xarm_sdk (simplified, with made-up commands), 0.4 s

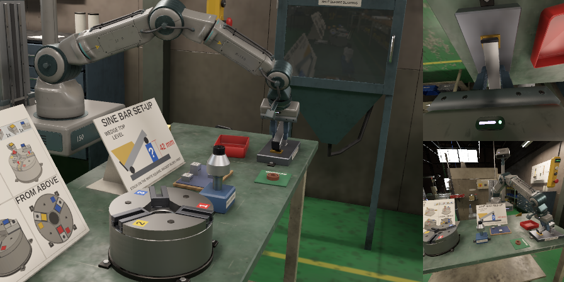R 712 226 71, -1 42 -91, -100 -1 1, 25. Base. Camera 1013 -1319 519, -31 90 -29, 94 33 4
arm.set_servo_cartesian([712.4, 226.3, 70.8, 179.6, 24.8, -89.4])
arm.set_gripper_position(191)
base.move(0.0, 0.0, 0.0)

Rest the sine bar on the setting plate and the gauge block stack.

arm.set_servo_cartesian([712.3, 225.0, 66.6, 179.8, 24.8, -89.4])
arm.set_gripper_position(0)
